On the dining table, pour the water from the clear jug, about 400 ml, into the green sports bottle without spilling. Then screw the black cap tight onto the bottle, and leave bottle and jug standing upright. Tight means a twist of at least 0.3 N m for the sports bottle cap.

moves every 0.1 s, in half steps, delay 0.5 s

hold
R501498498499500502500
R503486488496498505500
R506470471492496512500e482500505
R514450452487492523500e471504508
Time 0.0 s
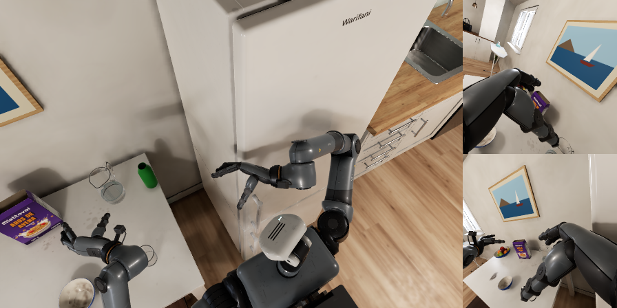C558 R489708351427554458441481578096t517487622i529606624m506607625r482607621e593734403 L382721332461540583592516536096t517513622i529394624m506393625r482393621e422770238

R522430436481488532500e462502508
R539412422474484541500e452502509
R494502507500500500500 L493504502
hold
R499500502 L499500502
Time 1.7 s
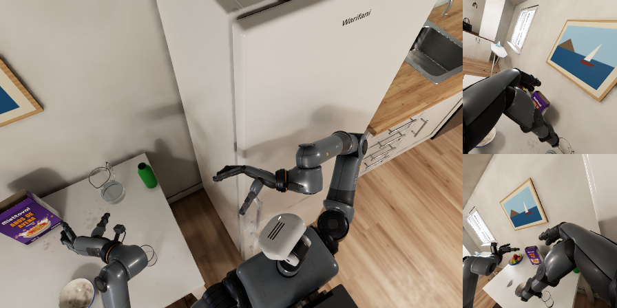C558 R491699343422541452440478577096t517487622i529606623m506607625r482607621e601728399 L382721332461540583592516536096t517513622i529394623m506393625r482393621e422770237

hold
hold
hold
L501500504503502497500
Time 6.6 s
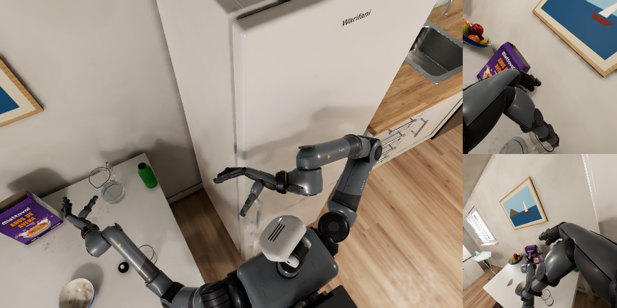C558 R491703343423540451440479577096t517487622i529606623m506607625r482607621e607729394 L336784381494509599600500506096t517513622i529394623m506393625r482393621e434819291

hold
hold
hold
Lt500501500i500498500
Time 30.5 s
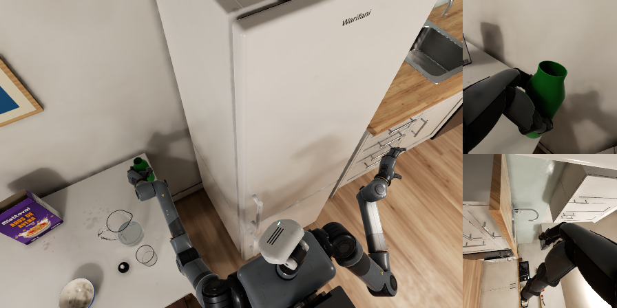C558 R673805419586546523498458591096t517487622i529606623m506607625r482607621e630812300 L381820435519566573597500474059t516490623i527415625m506413624r484418621e445819320

R451584461467506516500 L547498405501530498500
R447580458469508514500e499504504 L545500405501530498500
R442572455471512508500 L544500404500530500500
R437566451475516501500 L542498402498532499500
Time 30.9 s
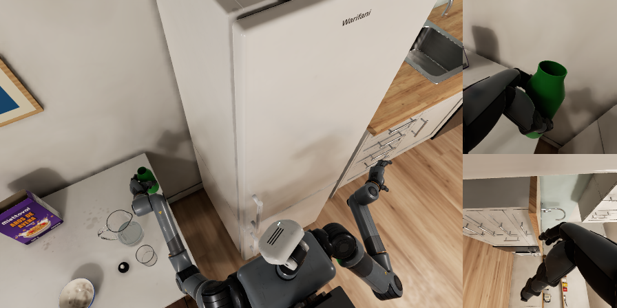C558 R664826413578562508505481598096t517487622i529606623m506607625r482607621e631810298 L393818416533566568590501456059t517489623i527415625m506413624r484418621e445829302

R431562451478516496500 L540498401499532498500
R424558452481514493500 L538500403501530498500
R417550454486510490500 L538502403500530500500
R411544454489506489500e477524508 L537504405500530500500
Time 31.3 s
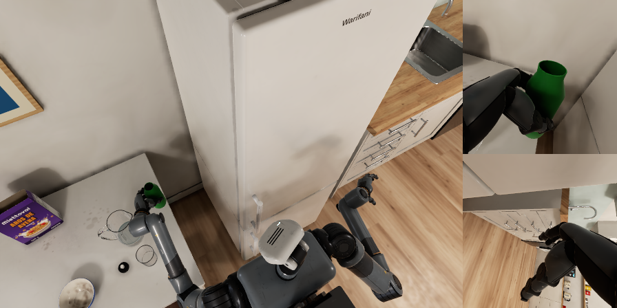C558 R653844403571570488511506599096t517487622i529606623m506607625r482607621e630811298 L403818395547565559578501437059t518489623i527415625m506413624r484418621e447833285

R408540458492500492500e479520507 L530524421501524498500
R407540461492496500500e475520501 L523546442499518498500
R406540465490492506500e473520499 L512562466499512498500
R405538467490488512500e474516497 L502568486t501469494r500505499
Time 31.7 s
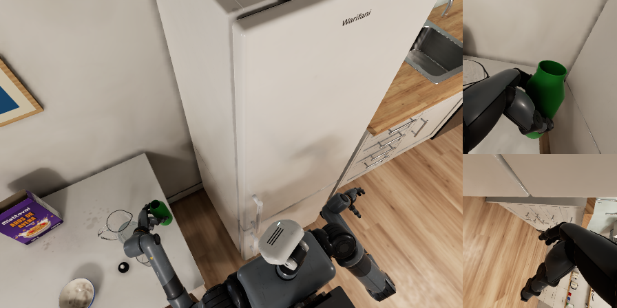C558 R637857392571563470522520596096t517487622i529606623m506607625r482607621e624818300 L412818374559566547562501422059t518489623i527415625m506413624r484418621e450834270

R406538465489486518500e476512491 L501562498
R408536464488486521500e476508489 L500548500
R409534460487486523500e479506488 L501534498
R411532456487486523500 L500524500
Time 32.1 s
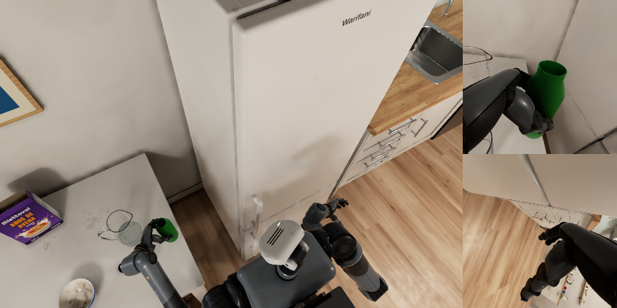C558 R617866383574559467522525594096t517487622i529606623m506607625r482607621e619822300 L419825358566566537549500413059t518489623i527415625m506413624r484418621e456834261

R421528457485488523500 L500514500
R434522463486490521500
R450516471489492516500
R466512480495496511500
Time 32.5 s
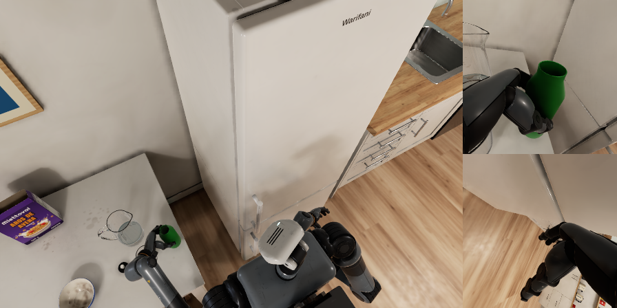C558 R596874375569565470508534594096t517487622i529606623m506607625r482607621e614824298 L419837358567565536548500412059t516489623i527415625m506413624r484418621e460835259

R484506489496498505500
R497502497
R500500500499500502500
hold
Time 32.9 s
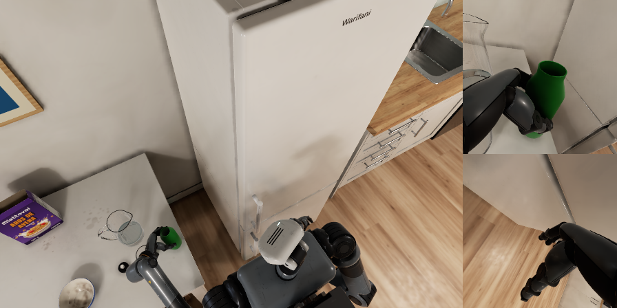C558 R579880367561573469494544590096t517487622i529606623m506607625r482607621e610825296 L419840358566565536548500412059t516489623i527415625m506413624r484418621e461836259

hold
R488502490497498503500 L500500500t502476497i499513499m500509499r500503500
R474506480494496507500 L500502500t501492500i500504500m500503500r500501500
R461508468490494512500 Lt500501500i500499500m500499500r500499500
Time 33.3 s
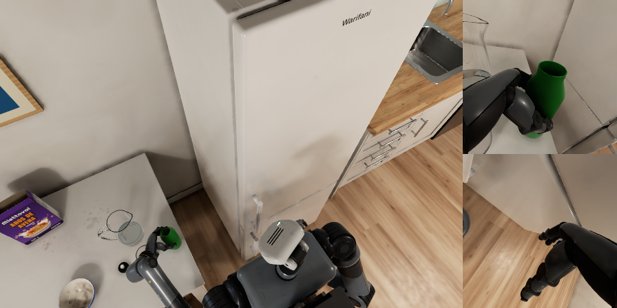C558 R576881365559574468491545589096t517487622i529606623m506607625r482607621e610825295 L419840358566565536548500412059t516489623i527415625m506413624r484418621e461836259

R451510461489494516500 Lt500501500i500499500r500499500
R444512455486492519500 L500500500t500501500i500498500m500498500r500498500
R443512453486492519500 Lt500501500i500498500m500498500r500497500
R445508451486494519500 Lt500506500i501494500m500494500r499493500
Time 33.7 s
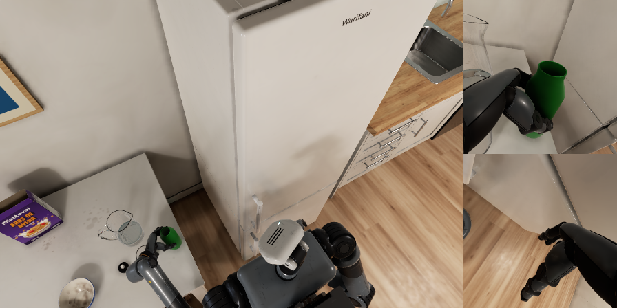C558 R574881363558575468489546588096t517487622i529606623m506607625r482607621e609825294 L419840358566565536548500412059t516490624i527415625m506413624r484418621e461836259

R445506451484494520500e508498502 Lt500511500i501490500m500490500r499488500
R446504449484494520500e518502516 Lt501514500i501489501m500486500r499485500
R446504449486496519500e507500506 L500498500t501512499i501490500m500489500r499488500
R443502451486498519500 L493490496m500495499
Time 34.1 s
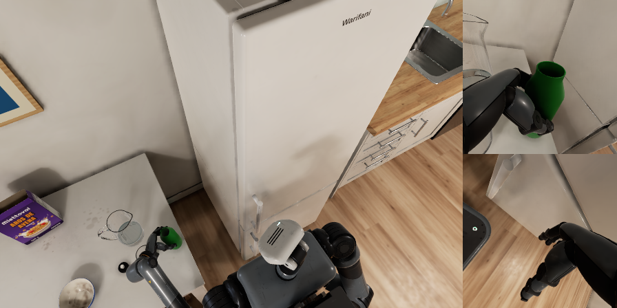C558 R563884355550578464479552583096t517487622i529606623m506607625r482607621e607824291 L419840358566565536548500412064t516493624i527413625m506411625r484416621e461836259

R440498454486498521500 L484480491m500501500r500497500
R440496456488500521500e502502507 L473468484
R441496459490502522500e509504513 L468458483
R439494464490504522500e495504503 L464444480501502502500
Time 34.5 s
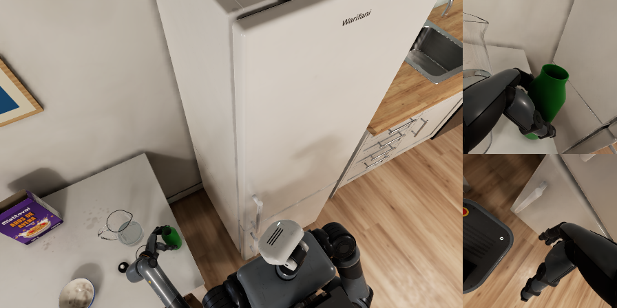C558 R551885344541581457467557576096t517487622i529606623m506607625r482607621e608824292 L419840358566565536548500412090t517506624i528400625m506398625r483402621e461836259

R435492471491506524500e485504496 L465430476505506505500t500499500
R431488479493508525500e493510510 L472420475509514511500
R430486484495508526500e493514517 L477414479514520516500
R431486493497510524500e491514516 L472414482518518518500
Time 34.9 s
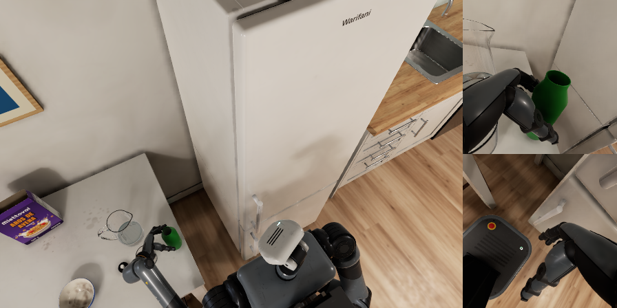C558 R537885334528582450458557570096t517487622i529606623m506607625r482607621e608824292 L414834355566566536548500412096t517510623i529397625m506397625r482397621e456834259

R432484499497512524500e493518525 L459420482521512514500
R432482506499512525500e493520531 L442434484522506510500
R432480512501512525500e494520536 L427450488523498506500
R433476517502514523500e490520535 L417466493522492504500
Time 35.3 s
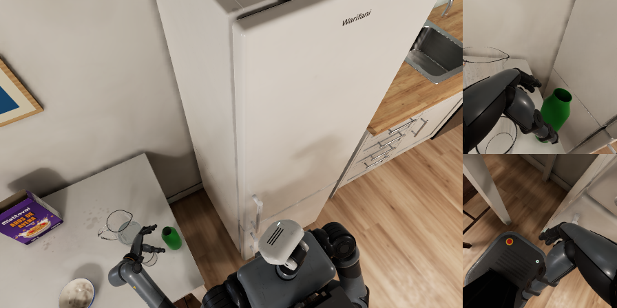C558 R520883327509582444451552569096t517487622i529606623m506607625r482607621e605826293 L407817350564569535540509409095t517509623i529397625m506397625r482397621e447830261

R434476519502514523500e489520539 L412478496518488501500
R437474524504514524500e487518538 L410492502518484497500
R441472527504512524500e489518540 L409502506514480494500
R442470529504512524500e485518539 L410508510511478491500
